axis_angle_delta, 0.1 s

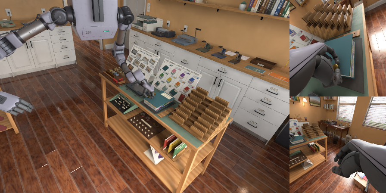R 420 -479 307, -19 49 -85, 81 57 15, 14, tips 15 32 125, 22 62 125, 5 61 126, -11 40 66, -27 37 60. L 285 333 50, 1 0 -100, -70 -71 0, 5, tips 14 -32 108, 22 -59 109, 5 -45 62, -12 -43 56, -28 -40 51. Base. Camera 1247 -357 867, -68 46 -56, 51 86 8

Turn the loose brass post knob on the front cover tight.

right position: 0.0 0.1 0.0; gripper: 1.4; thumb: 0.0 0.0 0.0; index: 0.0 0.0 0.0; ring: 0.0 0.0 0.0; little: 0.0 0.0 0.0
left position: -0.2 0.4 -0.1; rotation: 0.24 0.39 -0.89 1.1; thumb: 0.0 0.1 0.0; index: 0.0 -0.1 0.0; middle: 0.0 0.0 0.0; ring: 0.0 0.0 0.0; little: 0.0 0.0 0.0
base: 0.0 0.0 0.0
